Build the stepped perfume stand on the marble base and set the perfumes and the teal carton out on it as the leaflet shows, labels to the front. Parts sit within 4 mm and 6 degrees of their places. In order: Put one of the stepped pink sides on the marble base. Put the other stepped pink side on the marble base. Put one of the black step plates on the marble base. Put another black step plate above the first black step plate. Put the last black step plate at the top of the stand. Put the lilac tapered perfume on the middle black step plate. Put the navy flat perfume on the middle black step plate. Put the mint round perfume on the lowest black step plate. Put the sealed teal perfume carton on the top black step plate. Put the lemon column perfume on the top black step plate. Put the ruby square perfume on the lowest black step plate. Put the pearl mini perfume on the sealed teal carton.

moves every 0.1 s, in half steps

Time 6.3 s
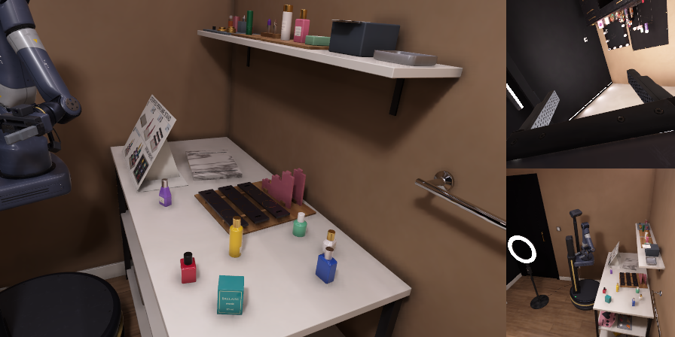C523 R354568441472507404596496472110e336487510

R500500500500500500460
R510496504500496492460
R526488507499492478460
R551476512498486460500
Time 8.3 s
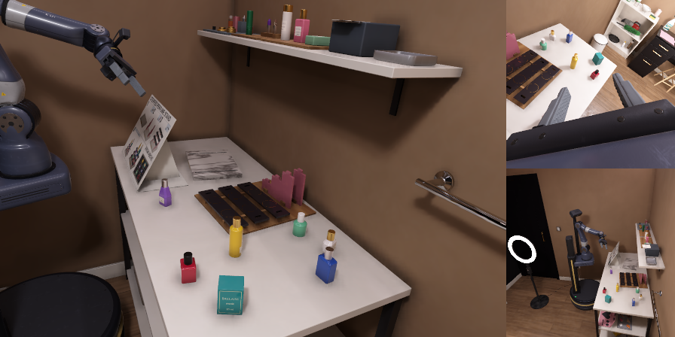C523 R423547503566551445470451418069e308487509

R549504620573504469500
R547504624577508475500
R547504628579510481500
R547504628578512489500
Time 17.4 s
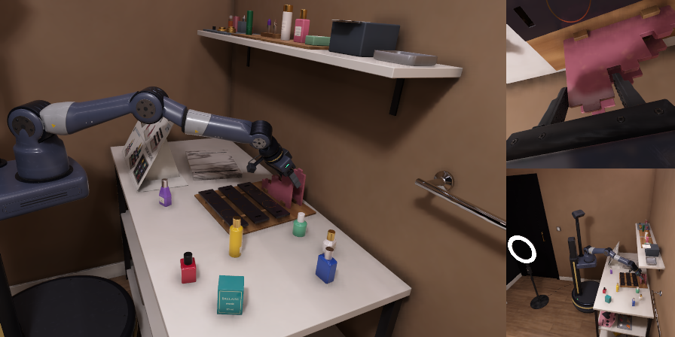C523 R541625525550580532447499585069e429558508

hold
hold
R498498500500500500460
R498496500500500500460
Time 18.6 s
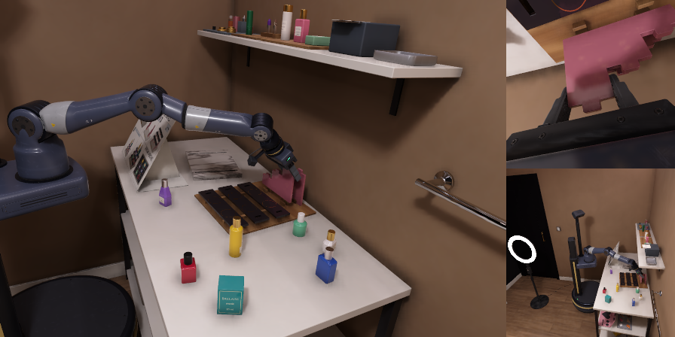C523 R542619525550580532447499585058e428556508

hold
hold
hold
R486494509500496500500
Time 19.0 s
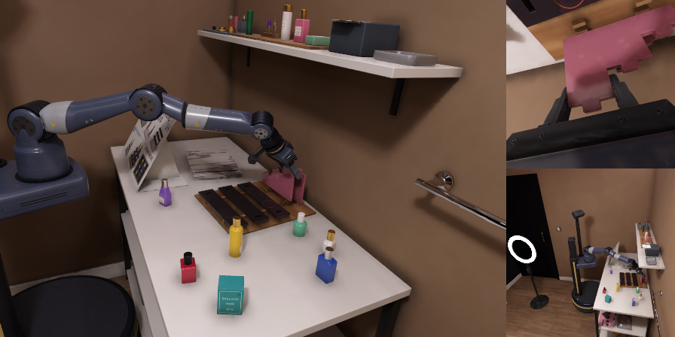C523 R542618525550580532447499585058e428556508

R473490521500490500500
R452480542502482500500
R432476559502474500500
R415470574502468500500
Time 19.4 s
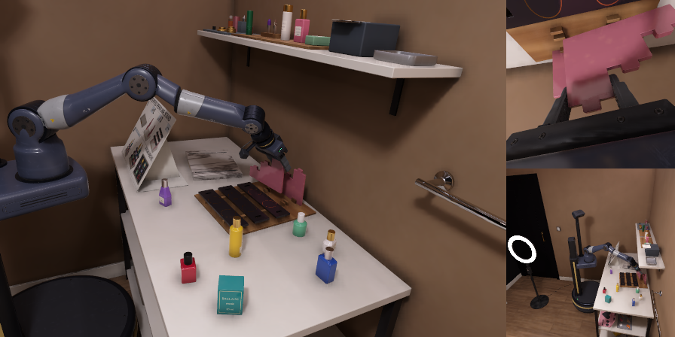C523 R531614535545580540435499576058e424542510

R407470582502462500500
R404472588502460500500
R404474592502460500500
R406476594502462502500
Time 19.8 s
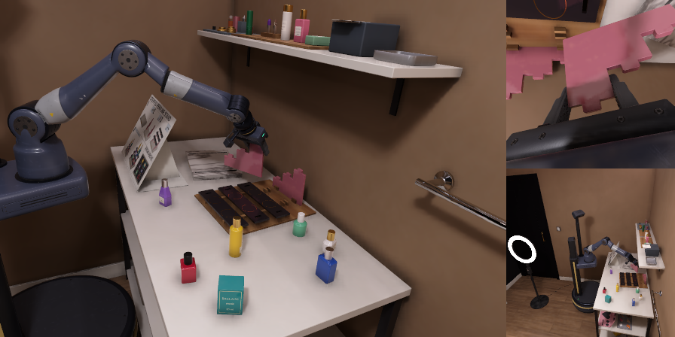C523 R513609552534579551418498557058e415526516

R408480596504460502500
R414486598504460502500
R416490600502460502500
R422496605502462500500
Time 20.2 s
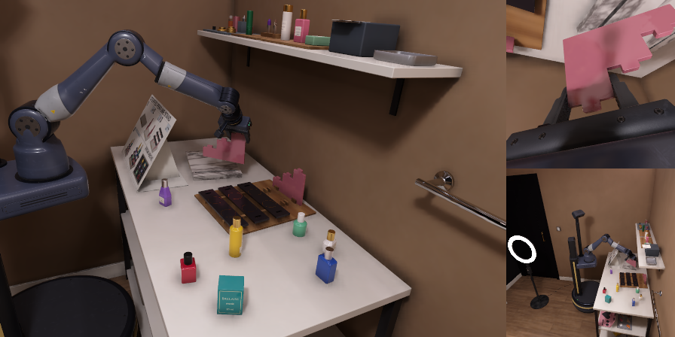C523 R492606576515578561404497527058e409520523

R428500609502462500500
R437504613502460502500
R445506612502462502500
R453508616504462502500
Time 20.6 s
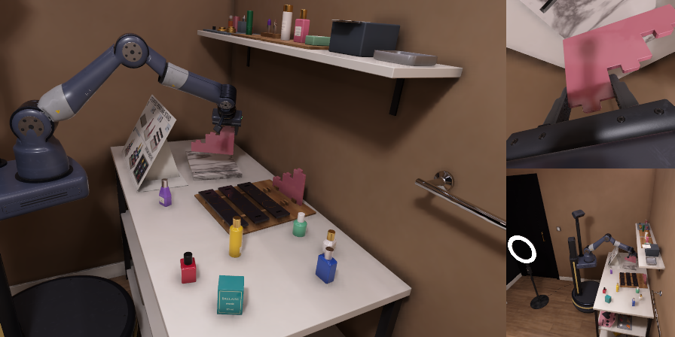C523 R480607597498577564400496503058e409523534

R459510618504462502500
R467516611502464502500
R470518603502468500500
R477520581502476500500
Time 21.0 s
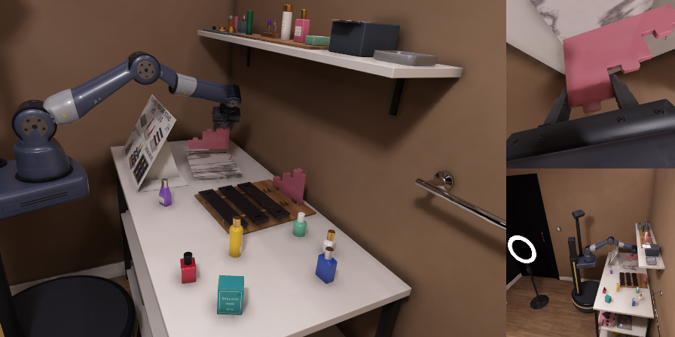C523 R472611624479576561404495473058e413537548

R484522559502488500500
R491526534502496502500
R493528520
R496518508500500500500
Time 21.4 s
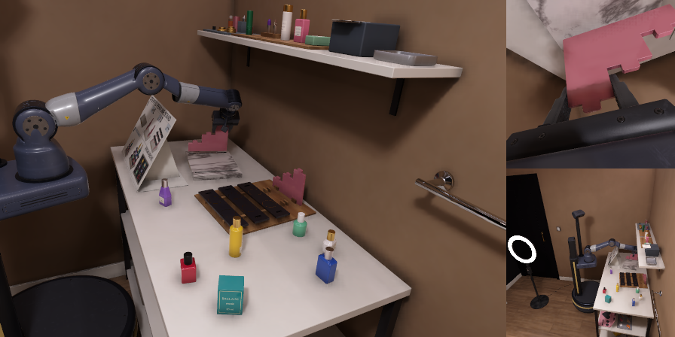C523 R470617631476575561405494470058e414547553

hold
hold
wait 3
R500496496
hold
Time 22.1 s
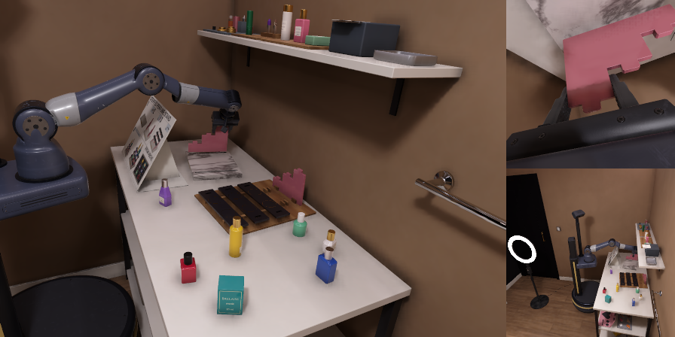C523 R470617631476576561405495470058e414547554

hold
hold
R498500500
R498502504
R498502508
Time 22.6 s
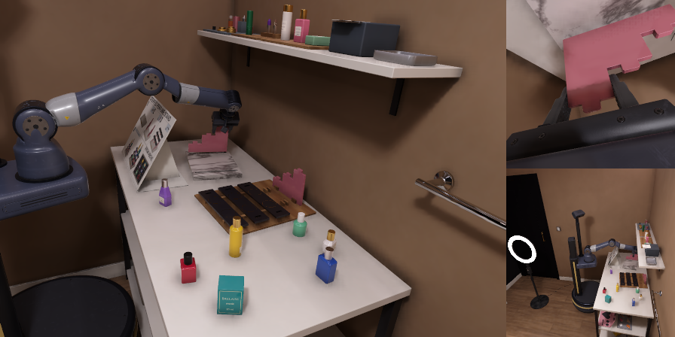C523 R470618631476576561405495470058e414548554

R496502510498502500500
R496502510
R496502508
R496502508
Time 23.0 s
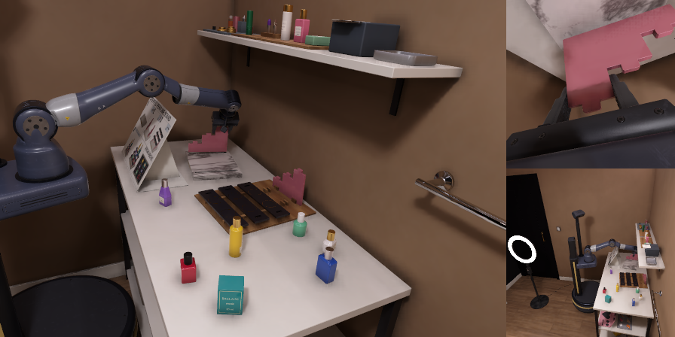C523 R470619634477576560405494471058e414549555

R496502508500500498500
R496502508498500498500
R498500508
R498502508498502500500
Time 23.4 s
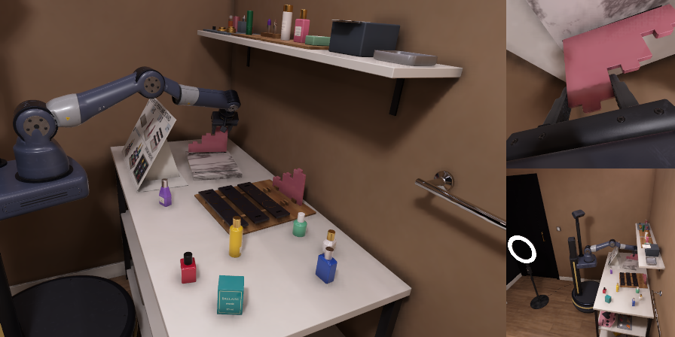C523 R470620636478577560405495471058e413551557

R496502508
R496504508
R498506504
R498508500
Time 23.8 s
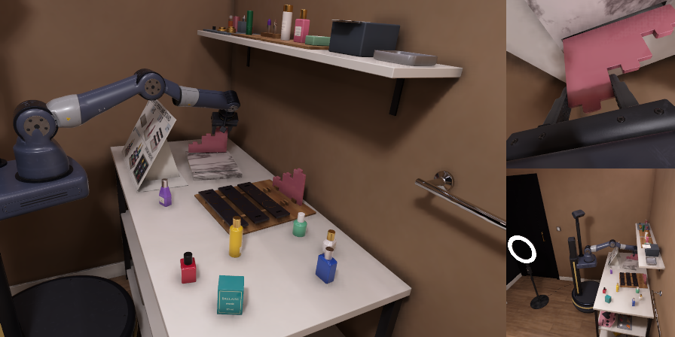C523 R469621638478578559404495471058e413553558

R500502496
R500500494
R500498494
R502500494
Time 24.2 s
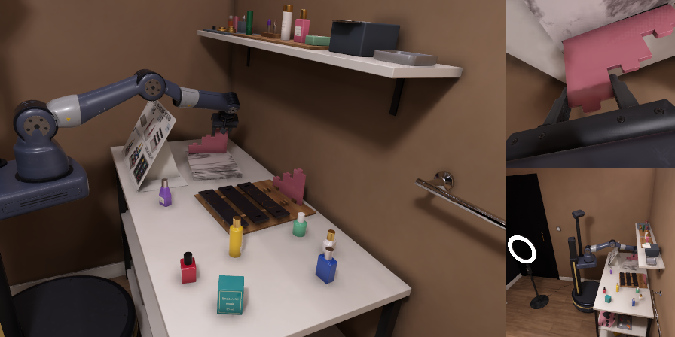C523 R469622638478577560404495471058e414553558

hold
R502500498
R500500500496500496500
R496502502496500494500
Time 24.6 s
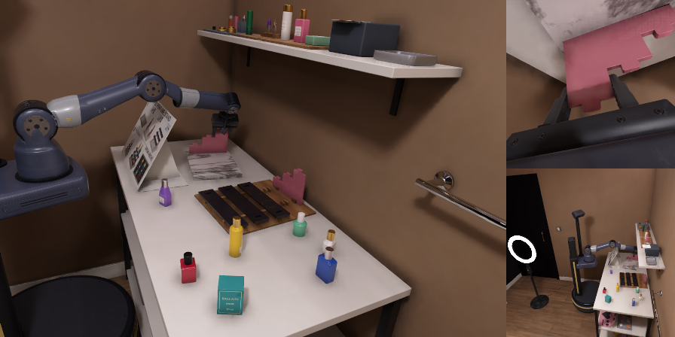C523 R470623638478578559404495471058e414554558

R494502500496502494500
R494502500498502494500
R496506500
R498508498
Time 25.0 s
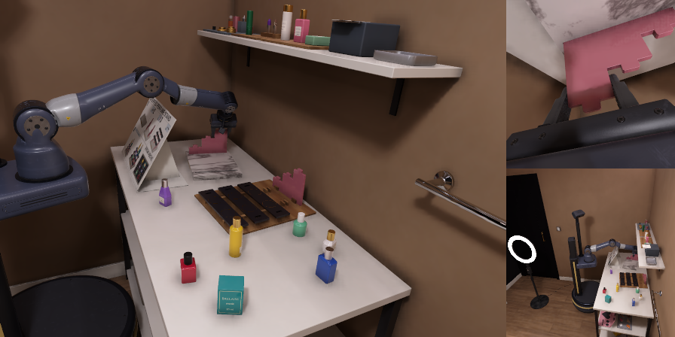C523 R469624638482580558404499471058e412551559

R498510498
R498508498
hold
hold
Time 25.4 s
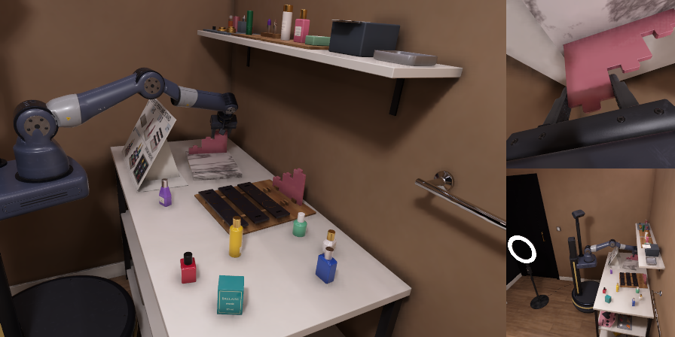C523 R469625638481579558404498471058e413552559

hold
R498498498500500500500
hold
hold
hold
R498498498
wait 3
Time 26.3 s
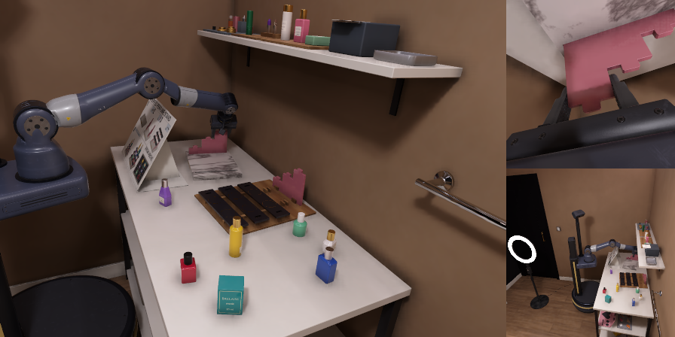C523 R469625638481579558404498471058e412551558

R498498498500500500511
hold
hold
hold
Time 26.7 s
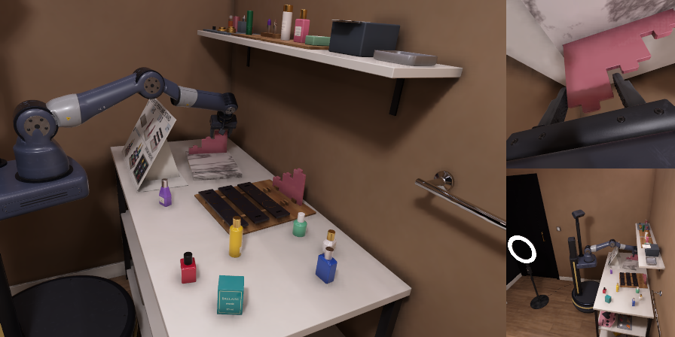C523 R469625638481579558404498471069e412551558

R500496496
R502490488
R505478480500502498500
R507462470
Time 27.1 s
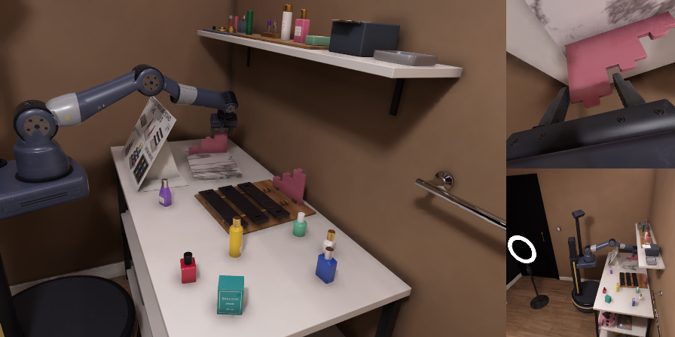C523 R470622635482580558404499472069e412549557

R509450464
R507458468
R505472476
R502486488
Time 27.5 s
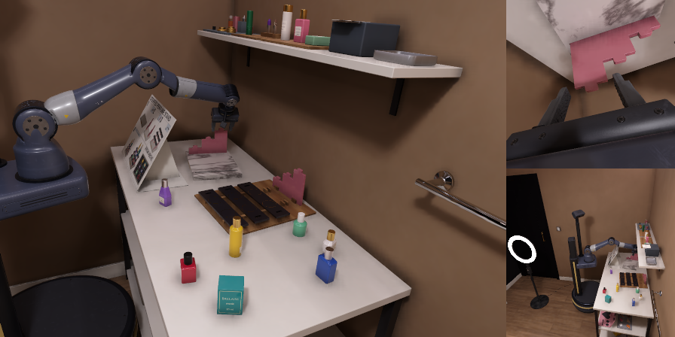C523 R471614629482580558404499472069e412542553

hold
hold
hold
B498495496
B494483487
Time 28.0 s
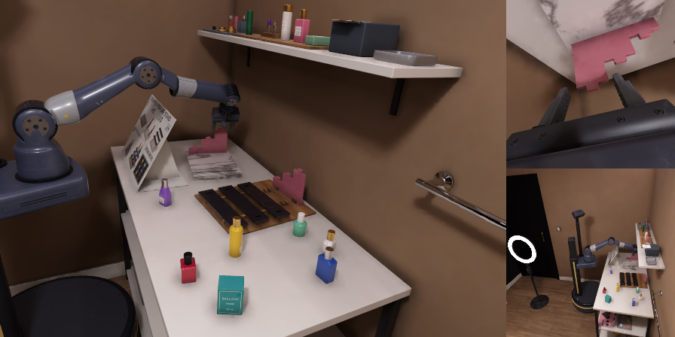C523 R472614628482580558404499472069e412542552

B488468477
B484458469
B483455466
B485459469
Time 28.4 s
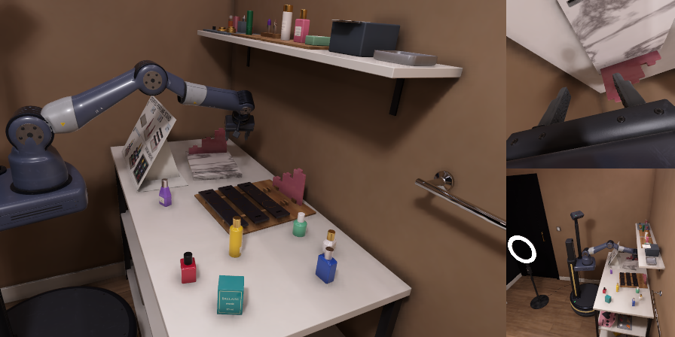C523 R492614595488580559402499482069e423542529

B489470477
B494485488
hold
hold
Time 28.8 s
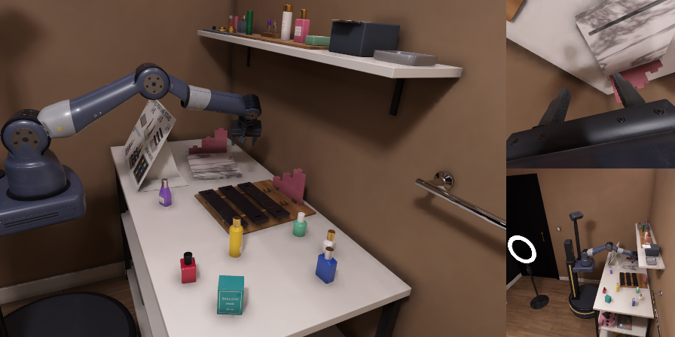C523 R497614584490579560401499485069e428542517

hold
hold
hold
hold
R511498482500510500500
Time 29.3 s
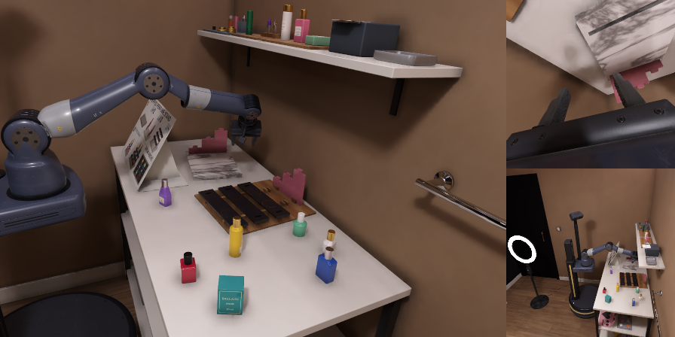C523 R497614584490580560401499485069e428542517

R526496463502520500500
R546494439502534500500
R561494420502546500500
R569492407504552499500
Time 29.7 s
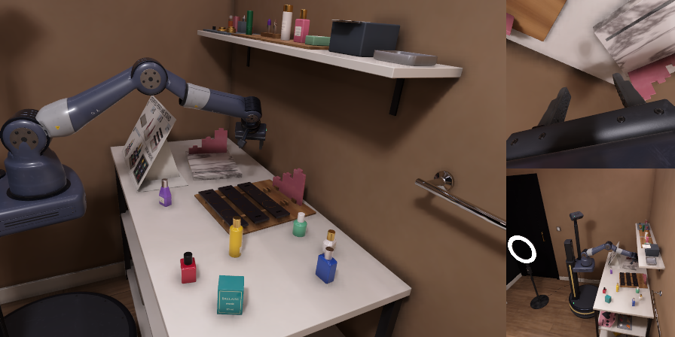C523 R506613573505579561400499509069e428537510

R572492402504554499500
R576492397504556499500
R574494400504556497500
R574492398502556498500
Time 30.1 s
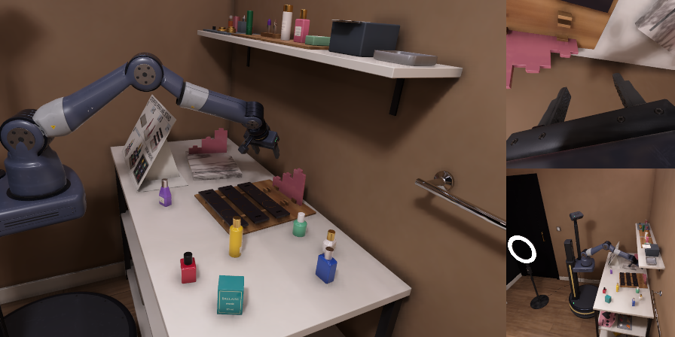C523 R523612551530577556413499549069e428533501

R572492400502554498500
R570492402502552498500
R560496412502548498500
R545496433502536498500
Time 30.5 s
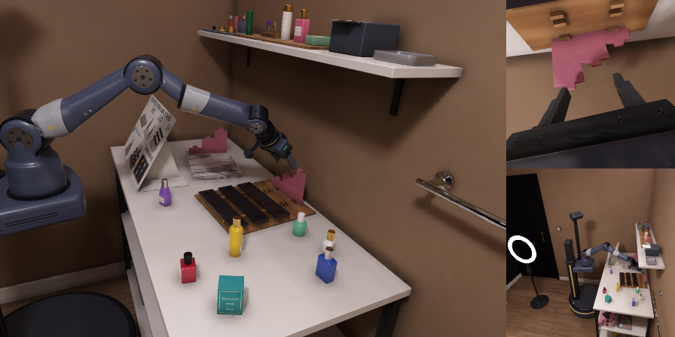C523 R538611531550576541438499578069e430534495

R529494456502524498500
R513496480500512498500
hold
hold
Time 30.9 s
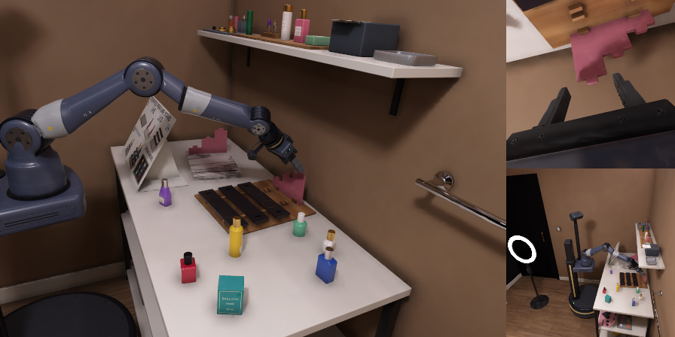C523 R542611525555576536447499585069e431535494

hold
hold
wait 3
R510514508
R521530515
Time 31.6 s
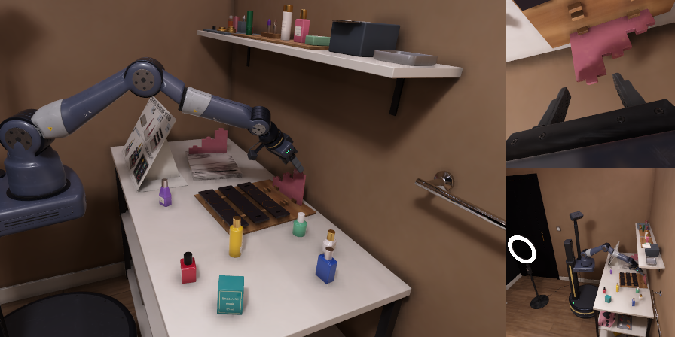C523 R543612526555575535446499584069e432537494

R525540518498502500500
R527534518
R525534518
R525532514
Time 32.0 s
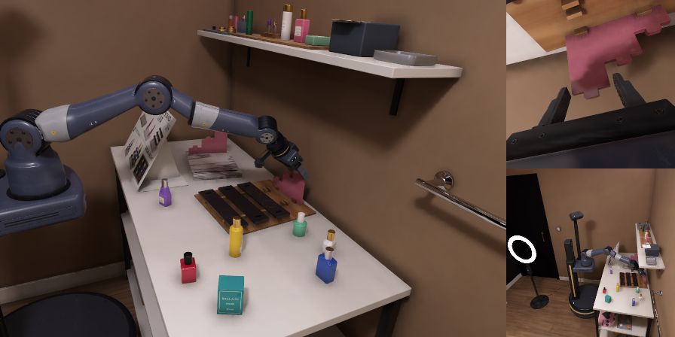C523 R549620530555576534447500585069e436549497

R520526513
R514518510
hold
hold
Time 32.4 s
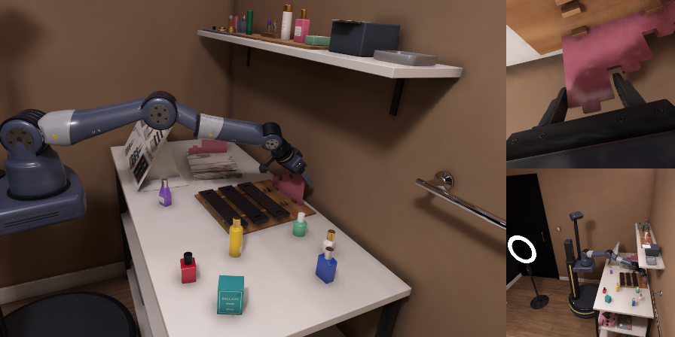C523 R553625532555576534447500585069e439559498

hold
hold
hold
R500498498
hold
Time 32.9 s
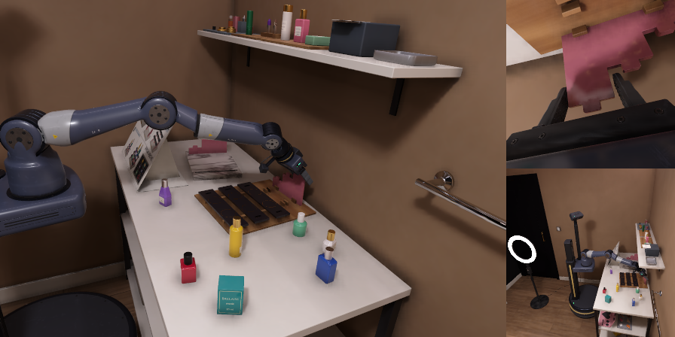C523 R553625532555576534447500585069e439559498

hold
hold
R498498500500500500460
R498498500500500500460
R498498500500500500460
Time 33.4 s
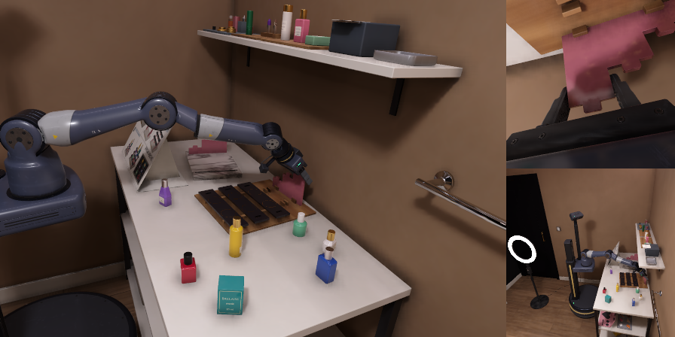C523 R553625532555576534447500585059e439559498

R498498498500500500460
R498498498500500500490
R498498498500500500490
R498490500500500500490
R498474500
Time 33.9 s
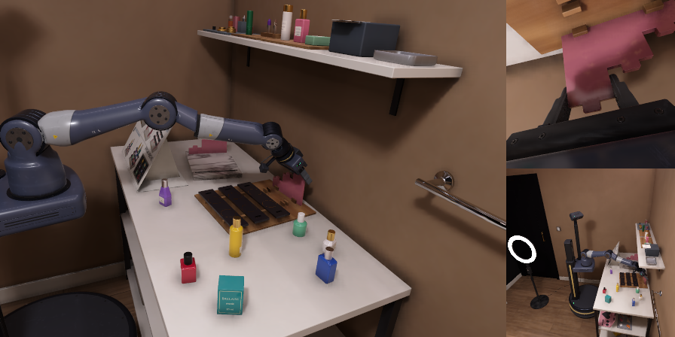C523 R553624532555576534447500585058e439559498

R498462498
R498460498
R498472498
R498484500
